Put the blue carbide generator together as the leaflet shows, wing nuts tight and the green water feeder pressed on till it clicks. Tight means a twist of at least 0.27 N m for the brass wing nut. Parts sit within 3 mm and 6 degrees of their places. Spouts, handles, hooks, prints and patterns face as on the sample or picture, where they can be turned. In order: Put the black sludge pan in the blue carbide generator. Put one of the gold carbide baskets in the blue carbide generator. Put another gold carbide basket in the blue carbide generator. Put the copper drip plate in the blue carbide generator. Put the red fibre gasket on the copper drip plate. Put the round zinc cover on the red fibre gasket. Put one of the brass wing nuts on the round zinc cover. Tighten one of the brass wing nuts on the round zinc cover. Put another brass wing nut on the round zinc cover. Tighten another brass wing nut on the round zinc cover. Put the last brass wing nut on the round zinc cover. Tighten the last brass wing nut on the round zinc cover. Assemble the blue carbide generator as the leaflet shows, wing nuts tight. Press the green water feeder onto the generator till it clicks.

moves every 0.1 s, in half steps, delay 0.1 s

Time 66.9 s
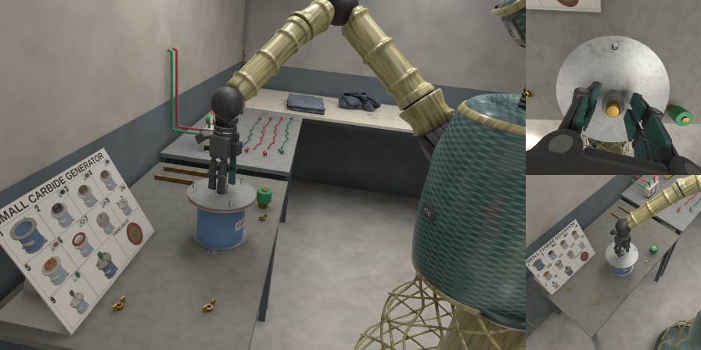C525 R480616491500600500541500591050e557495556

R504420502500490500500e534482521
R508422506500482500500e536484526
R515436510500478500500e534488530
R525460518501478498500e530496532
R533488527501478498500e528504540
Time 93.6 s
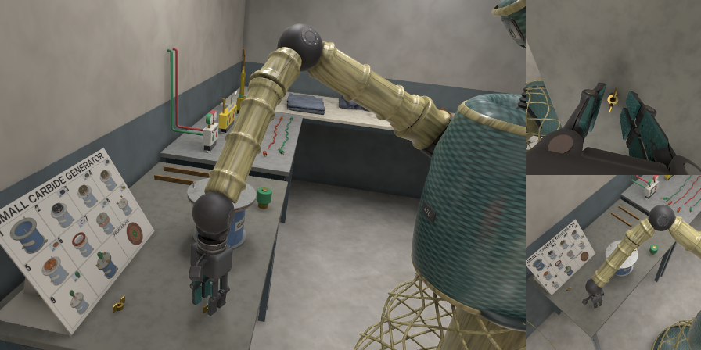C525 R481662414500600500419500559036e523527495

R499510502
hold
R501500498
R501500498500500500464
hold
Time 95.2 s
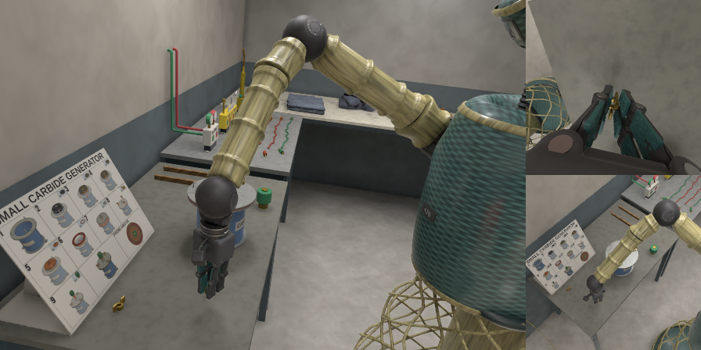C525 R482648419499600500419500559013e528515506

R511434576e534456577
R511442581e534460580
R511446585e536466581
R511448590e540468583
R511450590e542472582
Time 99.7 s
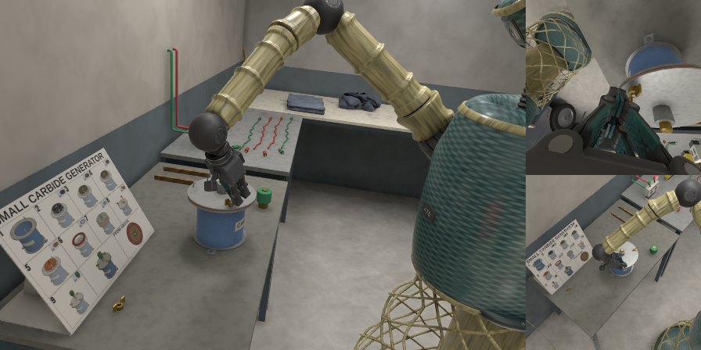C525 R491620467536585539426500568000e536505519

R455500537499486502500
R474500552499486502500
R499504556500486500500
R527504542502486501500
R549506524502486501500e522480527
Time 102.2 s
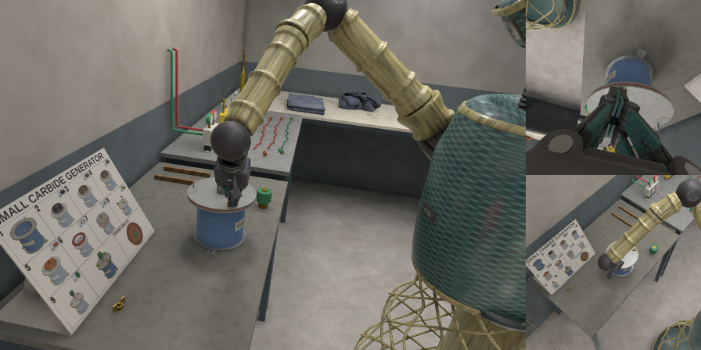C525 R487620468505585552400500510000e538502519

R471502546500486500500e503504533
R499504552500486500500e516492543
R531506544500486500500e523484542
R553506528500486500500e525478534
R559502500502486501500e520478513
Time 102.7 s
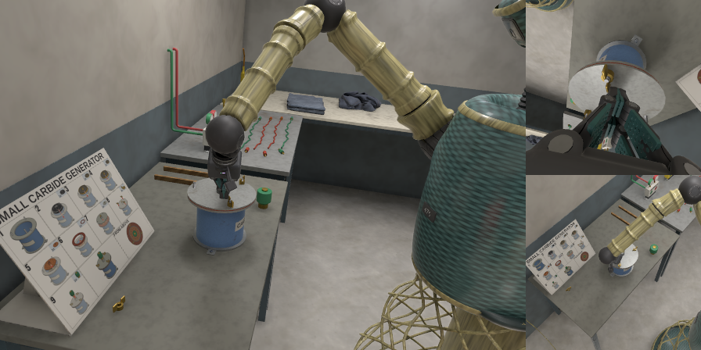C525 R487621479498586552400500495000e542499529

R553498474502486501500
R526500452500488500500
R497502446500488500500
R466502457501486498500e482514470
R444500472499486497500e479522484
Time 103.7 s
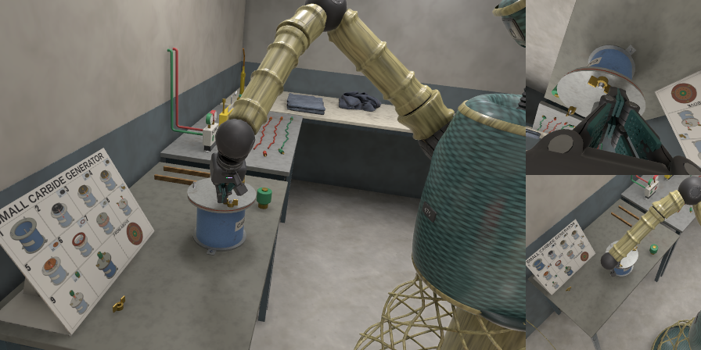C525 R481620473486585550404500472000e542500529

R507482513472490492500
R515482492467490489500
R523492478466490487536
R523502474466488487500
R520508479466490487500e504544577
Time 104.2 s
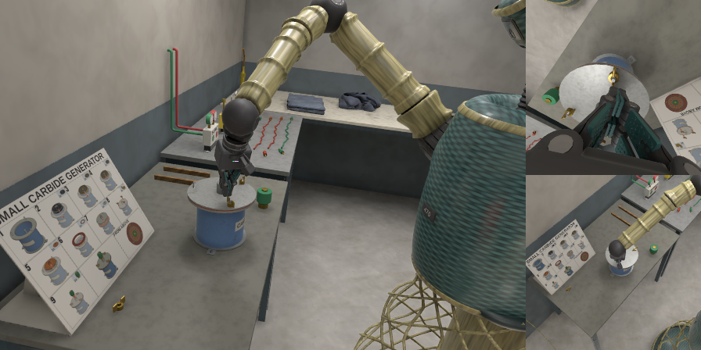C525 R485617473490596524408500462008e546505551

R517508486467490485500e501554578
R509508491469490486500
R503506495480494491500
hold
hold
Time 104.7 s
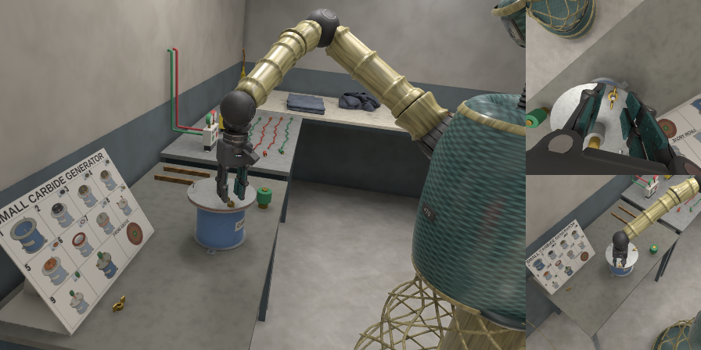C525 R487619471500600500411500454036e546515564

hold
hold
hold
R503502499
hold
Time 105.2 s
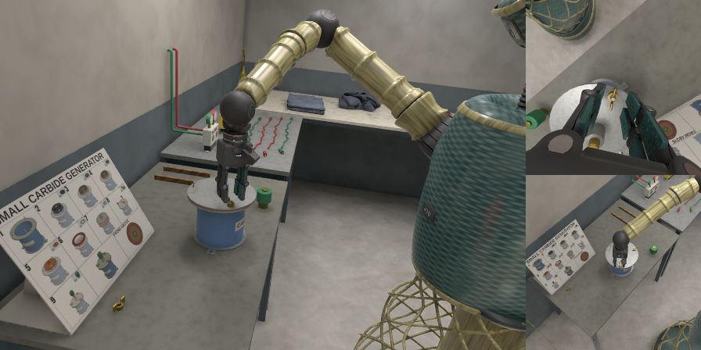C525 R487619471500600500411500454036e546515565

R500500500
hold
hold
R501502498500496500500
R500506500500492500500
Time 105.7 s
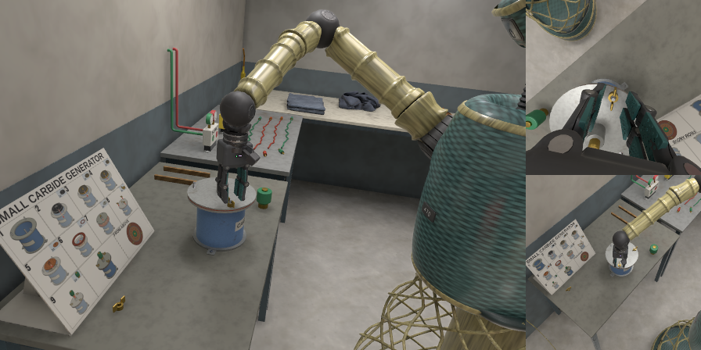C525 R488620471500600500411500453036e546515565

R500510500500488500500
R500512500500486500500
R500512500500490500500
R501510498500494500500
hold
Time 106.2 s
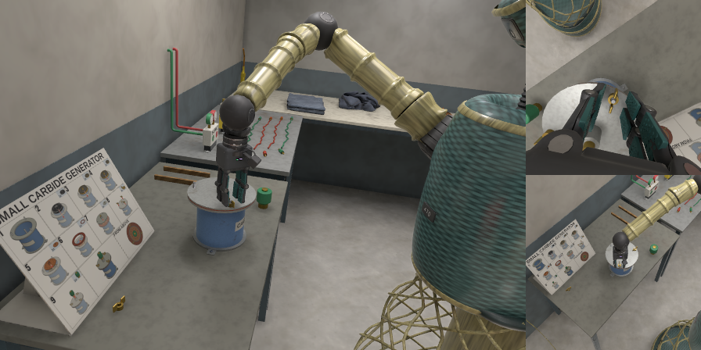C525 R487622471500600500416500446036e545517565

hold
R500500500500500500464
hold
hold
hold
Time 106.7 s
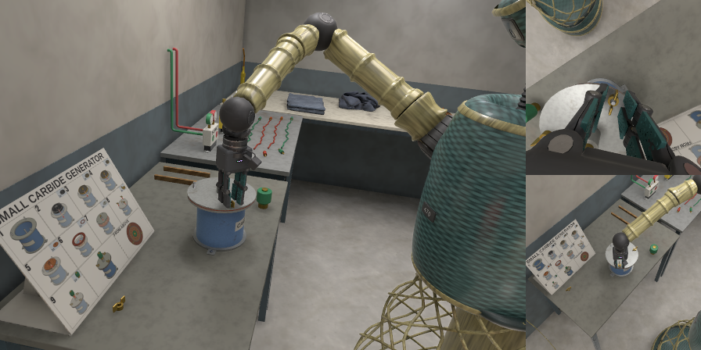C525 R488623471500600500417500445004e545517565

hold
hold
R500498500500506500500
R500498500500534500500e503492495
R500498500500564500500
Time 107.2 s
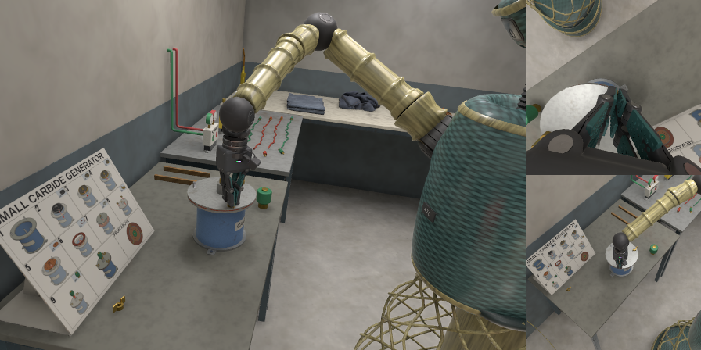C525 R488623471500600500408500461003e545516564

R500498500500576500500e506472480
R500498500500578500500
R500498500500580500500e508468477
R500498500500578500500
R500498500500564500500
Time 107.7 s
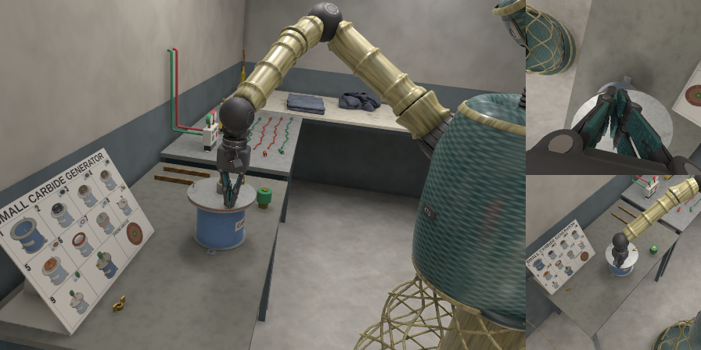C525 R488623471500600500404500527003e547508558

R500498500500546500500e508482486
R500498500500526500500
hold
hold
R500498500499536502500
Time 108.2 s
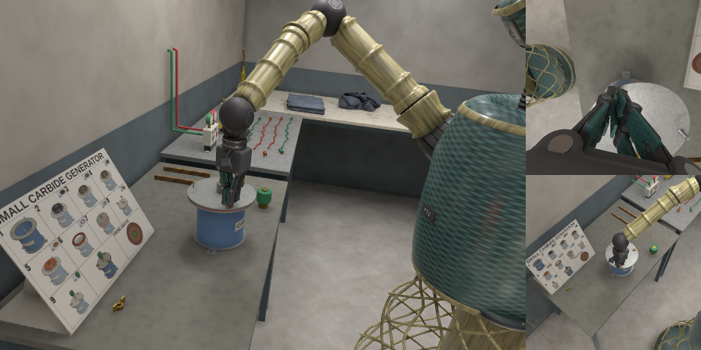C525 R488623471501600500414500551003e548505555

R500498500499574502500e511468472
R500498500500586500500
R500498500500584500500
R500498500499570502500e513466464
R500498500501552503500
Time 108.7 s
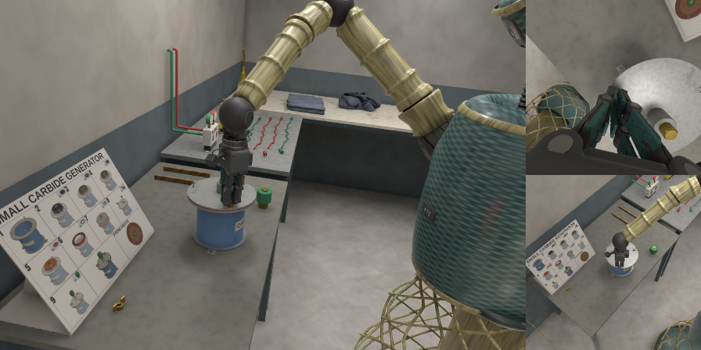C525 R488623471501600500465501594003e551496546

R500498500502530501500
hold
hold
R500498500500528500500e506490489
R500498500500552500500
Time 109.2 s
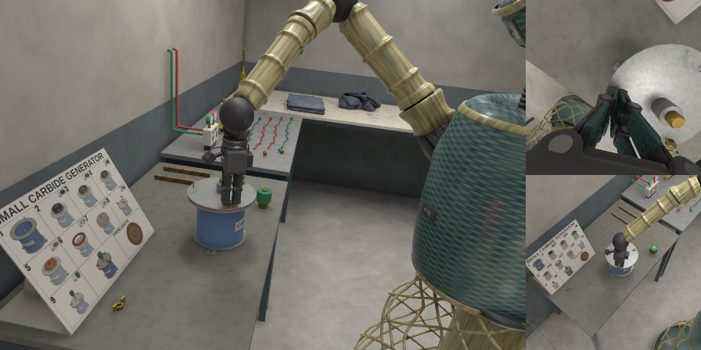C525 R488623471501600500484500599003e552494543

R500498500500552500500
R500498500500540500500
R500498500500524500500
hold
hold
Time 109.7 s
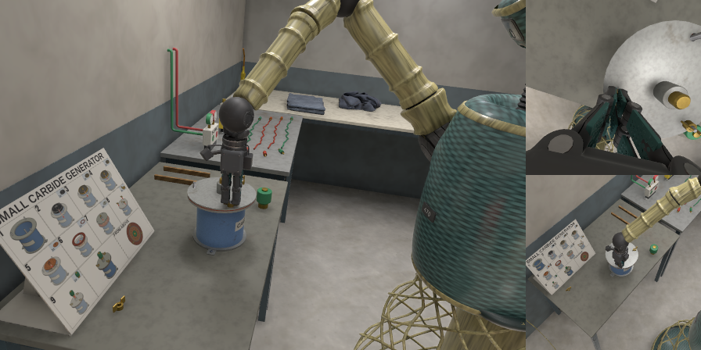C525 R488623471501600500511500599003e553490537

R500498500500506500516
hold
R500498500
hold
hold
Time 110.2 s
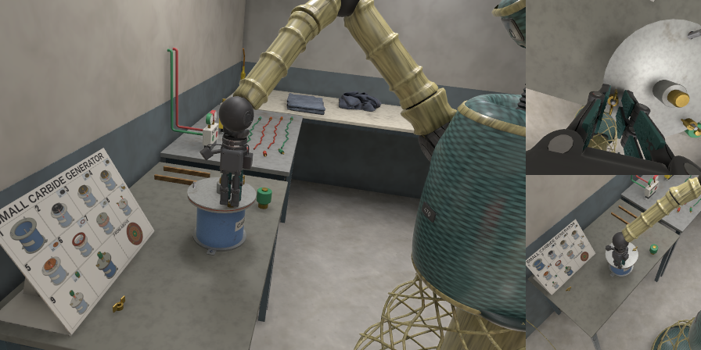C525 R487623471501600500514500599022e554490537

hold
R501486498e505496507
R501470498500498500500e512492511
R500450500500494500500e521486516
R497438496500490500500e523486517
R491436488502486501500e517490511
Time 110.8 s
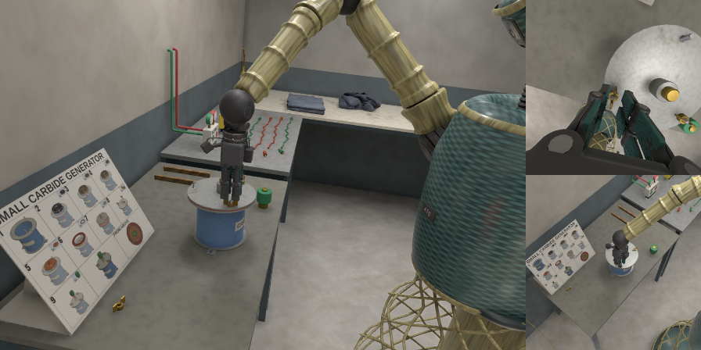C525 R487615471500600500511500599022e558487540

R483446482500484500500
R471464469500482500500
R463486460500480500500
R452512449500476500500
R446530444500472500504
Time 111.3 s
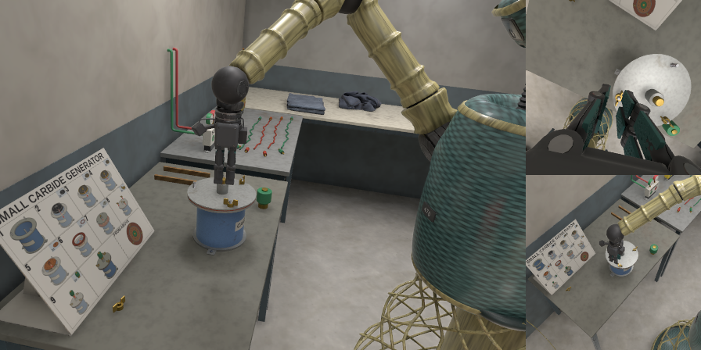C525 R480605463500600500493500600022e553490536

R446542444500468500500e437552461
R447546442500466500500e438556462
R448546445499466502500e444556461
R450544446499466502500e448556461
R450542448499466502500e451558460
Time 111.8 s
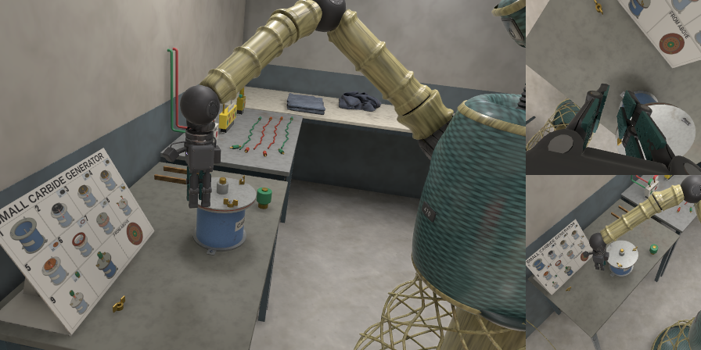C525 R465616447501600500463500593026e536505524

R450544448499466502500e454558459
R451544447499466502500e456560456
R450544446499464502500e458562455
R449544448499464502500e461564454
R447544447499466502500e464566449
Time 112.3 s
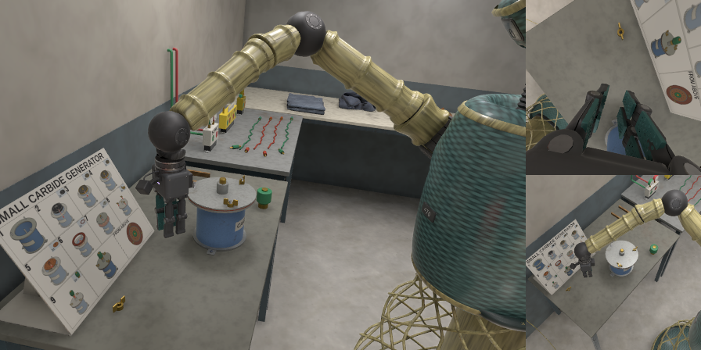C525 R452628433501600500434501575026e524523512

R446546444499466502500e465570443
R445550441501466503500e468576437
R445552438501468503500
R445556441499470502500
R455556453499474502500
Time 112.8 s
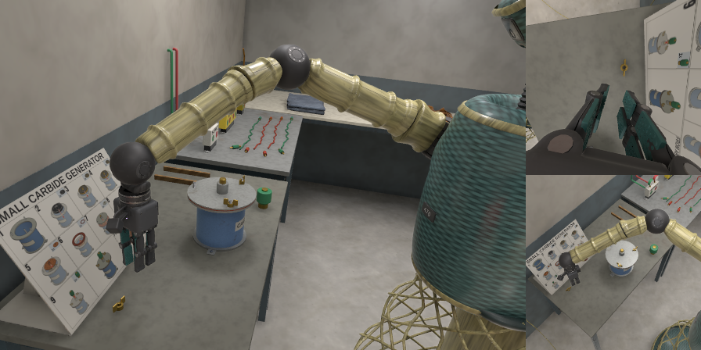C525 R437642417501600500414501551026e516545493

R470556471501480503500
R483544484500488504500
R492528494498492504500
R499514497499496502500
hold
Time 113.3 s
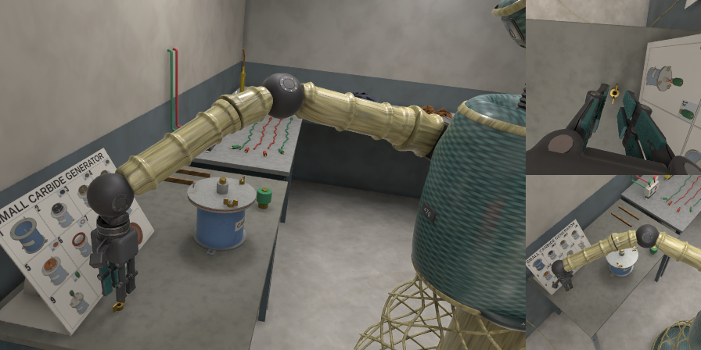C525 R431654411500600500407500538026e514555486

hold
hold
hold
hold
R497510501500496500500
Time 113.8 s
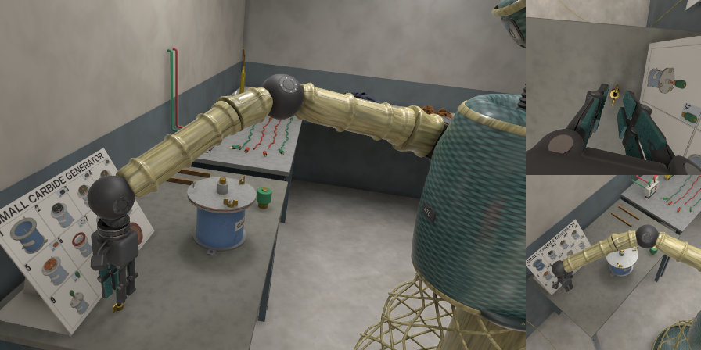C525 R431654410500600500407500537026e514555486

R497524501500492500500
R497538501500492500500e494530499
R498542499500492500500e494534499
R500534500
R500522500
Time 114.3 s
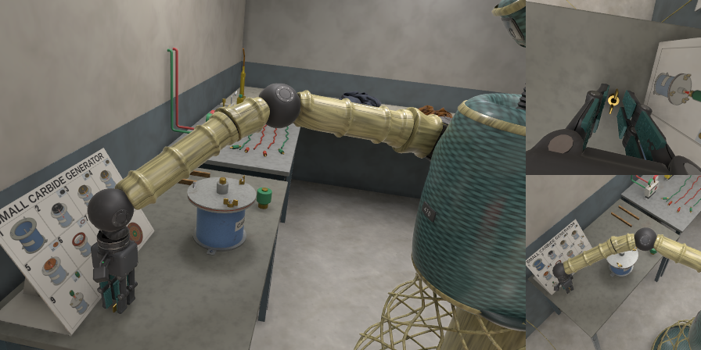C525 R430663411500600500405500532026e513562486

R500510500
hold
hold
R502500501500500500474
hold
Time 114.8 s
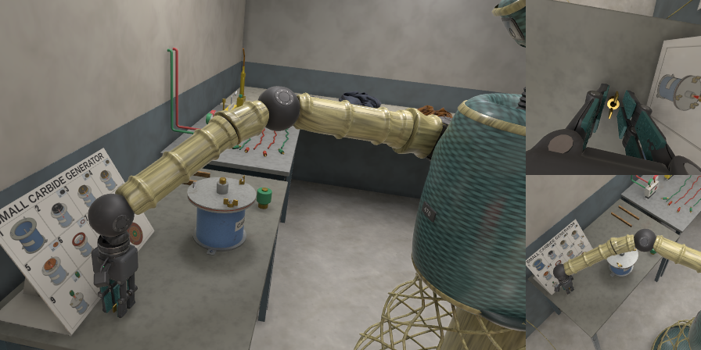C525 R430664411500600500405500532020e513563486

hold
hold
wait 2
R500484500
R500468500
R504448509
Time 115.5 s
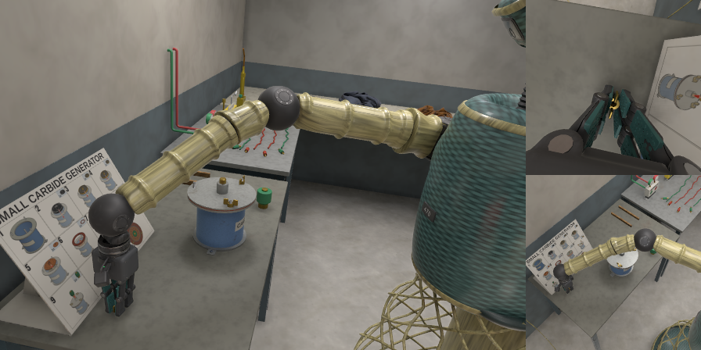C525 R430662411500600500405500532013e513560486

R509438521
R515432544e508442557
R523436567e510438578
R528442583e514436589
R531452589e519440592
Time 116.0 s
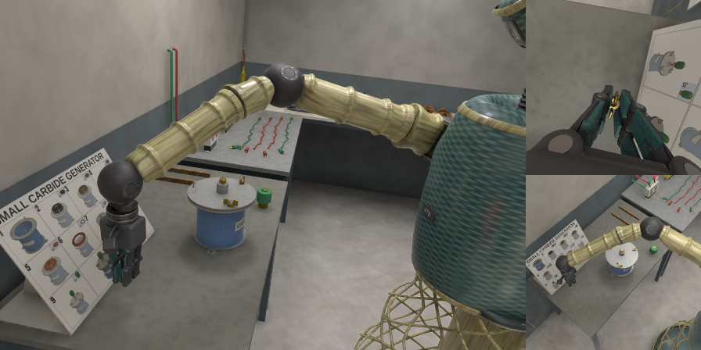C525 R434646422499600500405500532013e516544503

R532458592e523446592
R534460593e527450589
R534460593e529454586
R532460592e532460585
R532460592e536462585
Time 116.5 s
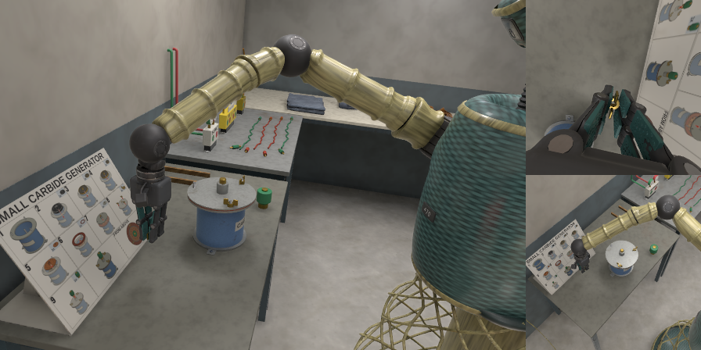C525 R444633450500600499405500532013e524529528

R533460595e540464583
R534460593e542468582
R532460592e543472580
R532462592e547474577
R532462592e548478576
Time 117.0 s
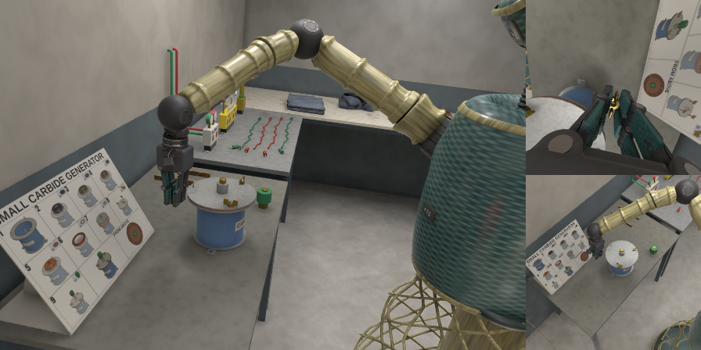C525 R452623473500600499405500532013e536520551

R530464584e545482568
R526470571e540486556
R519486553e530494541
R511502538e517502527
R505514521e504506514
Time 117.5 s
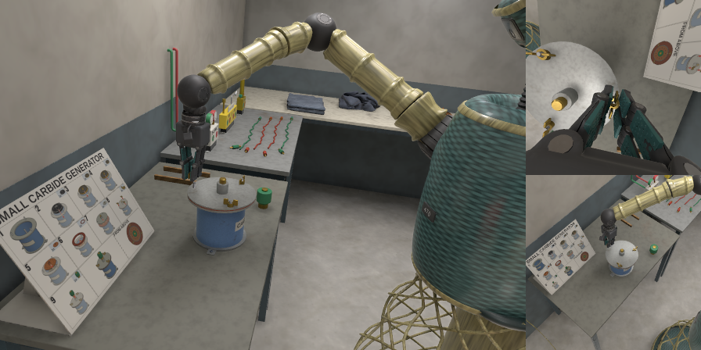C525 R458616493500600499405500532013e545518566

R502520508e497508505
R502514501
R501504498
hold
hold
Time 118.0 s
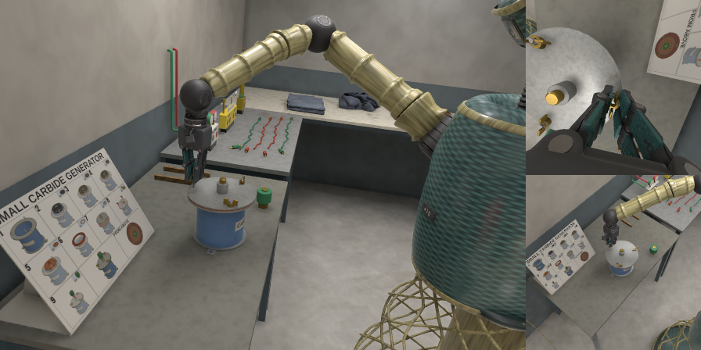C525 R459619494500600500405500532013e545519566

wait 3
R501498498
hold
hold
R501508498
R501516498
R500520500
R500520500
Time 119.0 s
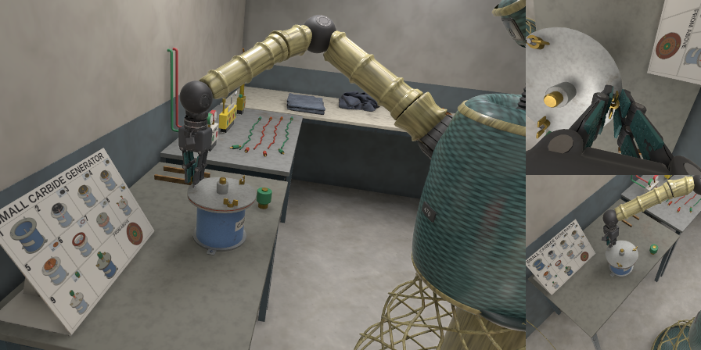C525 R459621494500600500405500532013e544519566

R500524500
R500530500
R500532500
hold
hold
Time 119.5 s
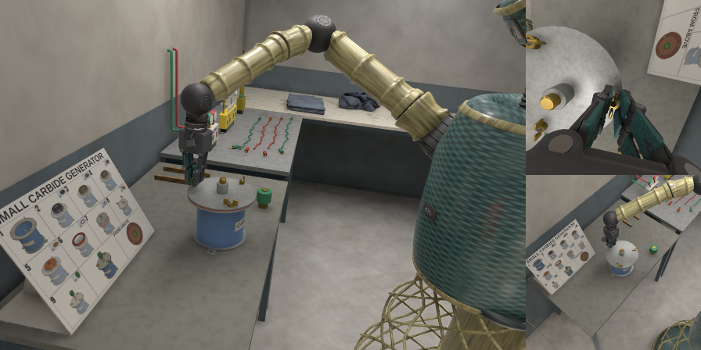C525 R459622494499600500405499532013e544519565

R500518500
R501508498
R501504498
R503504499500500500500
R504504500e501506507
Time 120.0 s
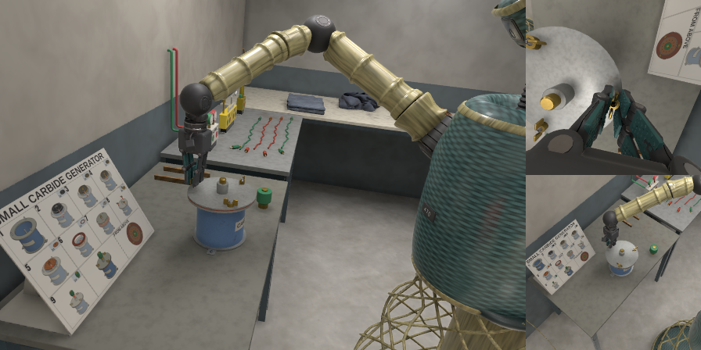C525 R459622494500600500405500532013e544519565

R504504502
R503504504
R500504504
hold
R498502499
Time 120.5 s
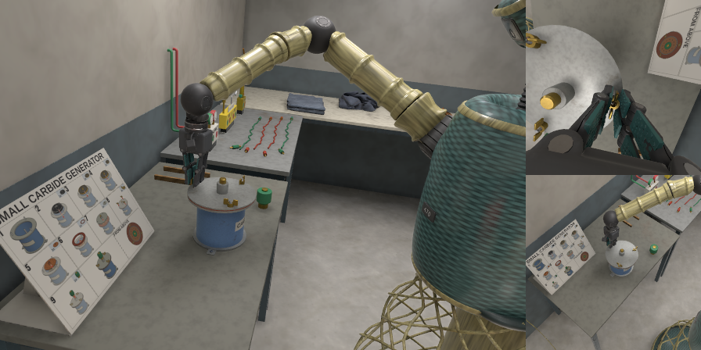C525 R459622495500600500405500532013e544520566

R497500496
hold
R498500495
R501500494
R502506496
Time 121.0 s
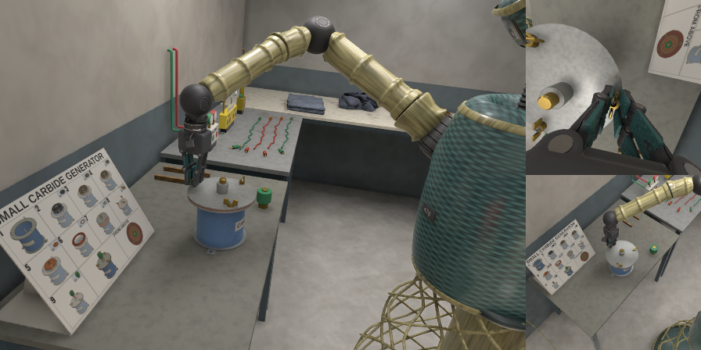C525 R459622494500600501405500532013e544520566

R501512498
R501514498
R502514496
R500508496
hold
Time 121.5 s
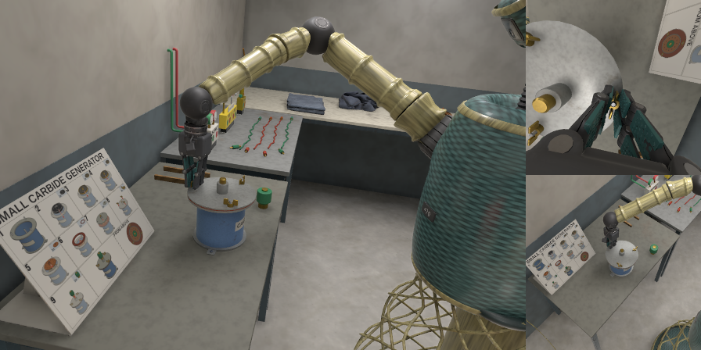C525 R459624495500600500405500532013e544520566

hold
R500508496500532500500
R500506496500560500511e500484484
R500504496500544500500
R500498496501516498500
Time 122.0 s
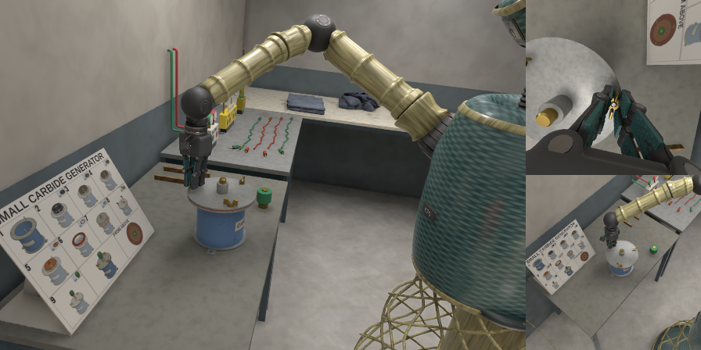C525 R459625494500600500418500558024e544518564

R498476499511500492500
R499464497521494486500
R508468493525492484500
R518478496525492484476
R526488503524492485500
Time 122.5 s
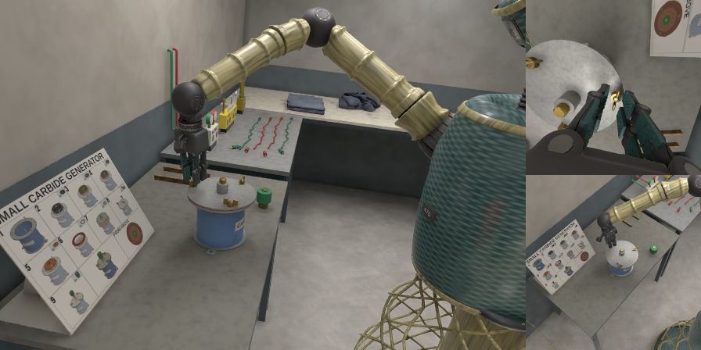C525 R461618494511598517416500554021e541513552

R527494501524490485500e486490454
R525498495525492484500e483494452
R522502496526492485500e482494445
R514508496526492485500e479500439
R503512495525492488500e472510437
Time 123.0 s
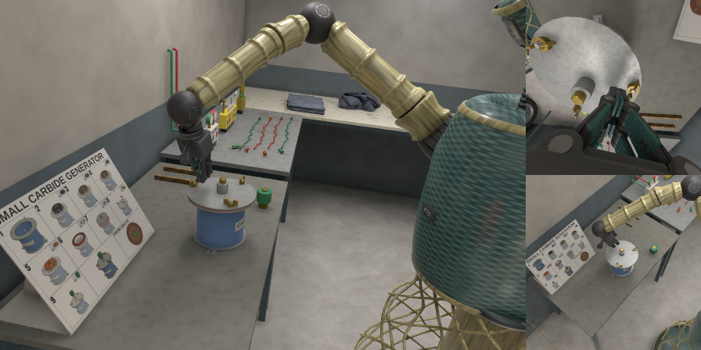C525 R467618494521589541411500547000e536511538

R477510483515490492500
R458504477506488497500
R446500496500488500500
R444500520499488502500
R459500542499488502500e495514518
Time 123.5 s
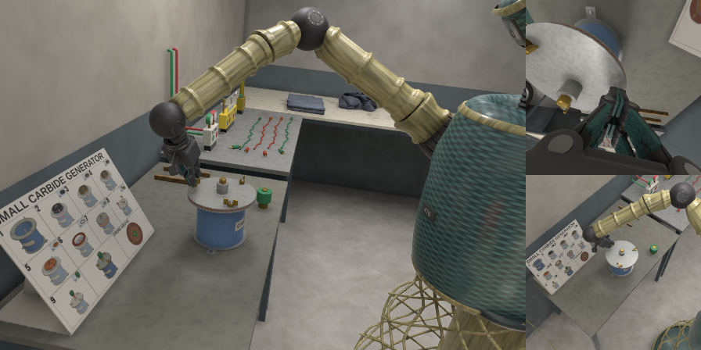C525 R456619493520585549407500537000e531515528

R482504554500488500500e506504535
R514504551500486500500e520486543
R542506536502488501500e529476543
R558506511502488501500e529472531
R559502484500488500500e524472515
